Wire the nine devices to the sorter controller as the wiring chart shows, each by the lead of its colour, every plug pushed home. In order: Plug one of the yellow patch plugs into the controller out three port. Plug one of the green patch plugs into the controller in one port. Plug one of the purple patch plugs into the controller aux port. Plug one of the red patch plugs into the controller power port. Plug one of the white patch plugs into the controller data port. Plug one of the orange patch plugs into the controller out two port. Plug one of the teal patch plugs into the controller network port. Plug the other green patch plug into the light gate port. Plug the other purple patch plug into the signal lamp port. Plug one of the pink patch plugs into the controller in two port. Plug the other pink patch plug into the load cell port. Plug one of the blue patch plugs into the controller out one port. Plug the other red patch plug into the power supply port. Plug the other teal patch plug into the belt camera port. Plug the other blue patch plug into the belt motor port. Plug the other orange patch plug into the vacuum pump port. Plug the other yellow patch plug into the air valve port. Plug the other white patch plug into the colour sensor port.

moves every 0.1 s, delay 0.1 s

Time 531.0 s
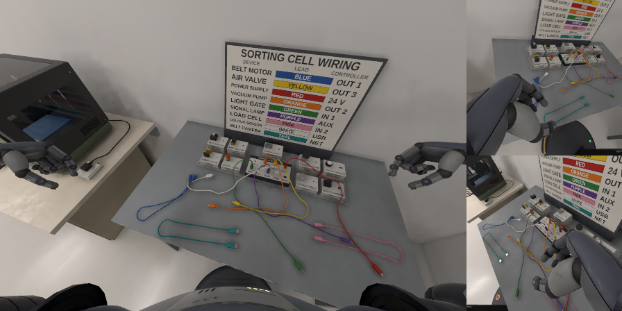C550 R603585302436565460465522591016t515525624i515568625m506544574r490540566l479539560e636531224 L398585305564565458464477410016t515475625i515432625m506456574r490460566l479461559e362551224 E500550

hold
hold
L515507498502498501500t500502500i499497500
L530516497504497502500
L541524497505496502500i500498500
L547529497506496502500
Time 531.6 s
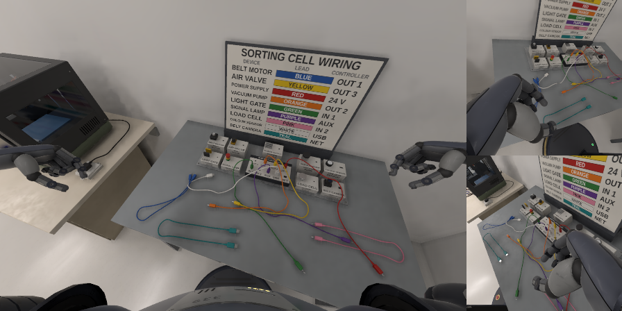C551 R603584302436565460466522591016t515525624i515568625m506544574r490540566l479539560e636531223 L404589304563567462466479408018t515476625i515430625m506456574r490460566l479461559e363551222 E500550

L550533496505496502500
L551535496505496502500
L551536497505496501500
L549536497505496501500
L542531497504496502500
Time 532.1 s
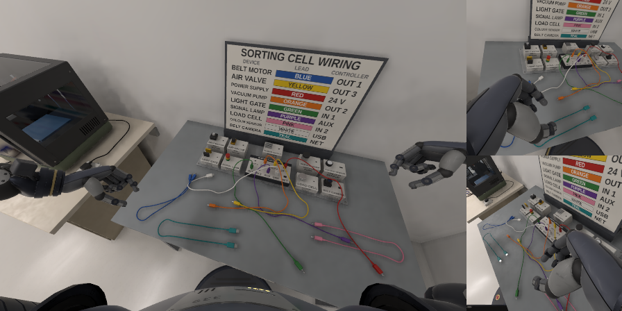C551 R603584302436565460466522591016t515525624i515568625m506544574r490540566l479539560e636531224 L431607303563572472473487405019t515477625i515430625m506456574r490460566l479461559e362549223 E500550

L534525497503497502500
L530522498503498501500
L527520498502498501500
L523517498502498501500
L520516499
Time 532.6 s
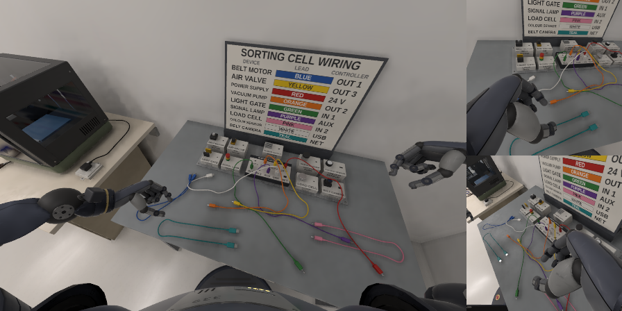C551 R603584302436565460466522591016t515525624i515568625m506544574r490540566l479539560e636531224 L450621301563575479478492403019t515477625i515430625m506456574r490460566l479461559e361552237 E500550

L520516498502499500500
L520516499502499501500
L525520498502498501500e506525524
L530525499503498501500e509537524
L534529498503497501500e514545525
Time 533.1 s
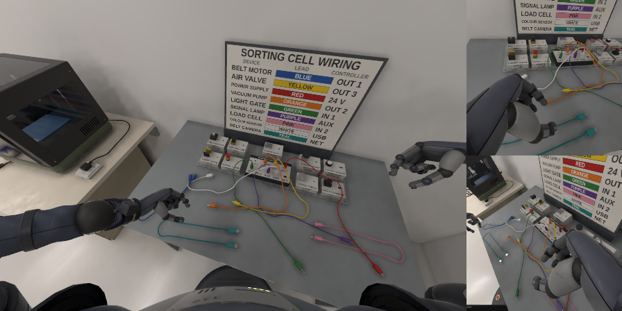C551 R603585302436565460466522591016t515525624i515568625m506544574r490540566l479539560e636531224 L463631300562576483480495402019t515477625i515430625m506456574r490460566l479461559e363561250 E500550

L539534498503497501500e521554524
L543539498504497501500e528561519
L541540497
L535537497
L526532498501499501500
